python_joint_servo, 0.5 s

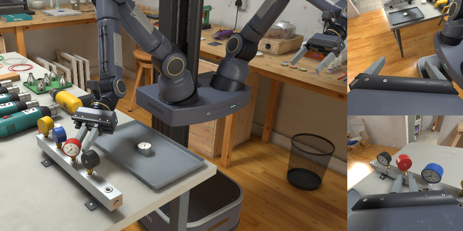R joints 103 23 46 116 -6 -36 155, 330 -681 75, 58 -72 -37, -78 -63 0, 17. L joints -5 25 0 85 29 78 70, 463 64 215, -14 -74 -66, -96 27 -11, 110. Torso joints 409. Camera 1061 -972 545, -70 56 -44, 61 79 5
right.servo_j([1.793, 0.410, 0.797, 2.018, -0.103, -0.621, 2.711])
right.gripper.move(0.017)
left.servo_j([-0.095, 0.431, 0.004, 1.491, 0.514, 1.355, 1.220])
left.gripper.move(0.110)
torso.move(0.409)

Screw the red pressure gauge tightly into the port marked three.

right.servo_j([1.916, 0.448, 0.883, 1.982, -0.343, -0.542, 2.823])
left.servo_j([-0.095, 0.431, 0.004, 1.490, 0.513, 1.354, 1.221])
